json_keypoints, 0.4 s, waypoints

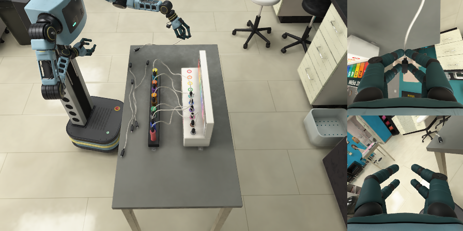R 88 105 134, 30 90 -32, 73 -43 -54, 23, tips 19 -20 131, 19 20 131, -19 20 131, -19 -20 131. L 672 299 140, 64 -21 -74, 31 95 0, 0, tips 19 7 129, 19 -9 129, -19 -13 131, -19 12 131. Base. Camera 875 -1152 1306, -11 57 -82, 98 19 0
{"right": {"points": [52.6, -2.8, 172.0, 72.3, 114.7, 145.7, 103.9, 96.2, 122.5], "thumb": [18.6, -19.6, 131.0], "index": [18.6, 19.9, 131.1], "middle": [-18.6, 20.0, 130.9], "ring": [-18.6, -20.2, 130.8]}, "left": {"points": [595.7, 324.0, 228.8, 675.2, 308.7, 139.6, 669.0, 289.7, 139.6], "thumb": [18.6, 7.0, 129.0], "index": [18.6, -8.9, 129.2], "middle": [-18.6, -13.0, 130.8], "ring": [-18.6, 11.7, 131.3]}, "base": [0.0, 0.0, 0.000]}

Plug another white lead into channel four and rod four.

{"right": {"points": [52.2, -2.9, 172.1, 71.9, 114.5, 145.7, 103.5, 96.1, 122.6], "thumb": [18.7, -19.7, 130.7], "index": [18.6, 20.4, 131.5], "middle": [-18.6, 20.8, 130.9], "ring": [-18.6, -19.9, 130.7]}, "left": {"points": [595.2, 292.6, 229.3, 674.8, 277.1, 140.3, 668.6, 258.1, 140.3], "thumb": [18.6, -6.3, 121.9], "index": [18.6, 12.8, 117.4], "middle": [-18.6, 14.9, 115.8], "ring": [-18.6, -17.3, 115.3]}, "base": [-0.2, 28.5, -0.005]}
